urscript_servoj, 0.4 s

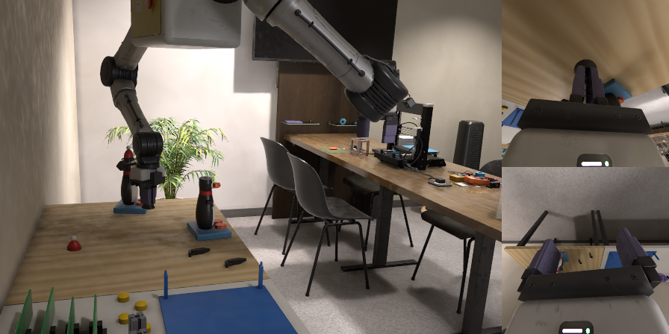R joints 46 20 -56 87 48 -100 51, 536 -104 1135, 0 0 -100, 0 -100 0, 94. L joints -22 53 -71 113 -8 -58 19, -20 256 903, -1 0 -100, 89 45 -1, 7. Torso joints 652. Base. Camera -377 -1110 1323, 45 87 -22, 89 -45 4
servoj([0.8081, 0.3540, -0.9834, 1.5212, 0.8406, -1.7406, 0.8847]) # right
rq_move(0) # right
servoj([-0.3875, 0.9197, -1.2422, 1.9777, -0.1329, -1.0128, 0.3376]) # left
rq_move(237) # left
set_torso([0.652])
set_base([0.000, 0.000, 0.0000])

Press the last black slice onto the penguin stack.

servoj([0.8079, 0.3538, -0.9839, 1.5202, 0.8399, -1.7395, 0.8843]) # right
servoj([-0.5294, 0.9002, -0.9946, 2.1790, -0.0575, -1.1779, 0.8781]) # left
rq_move(254) # left
set_base([0.000, 0.000, 0.0001])
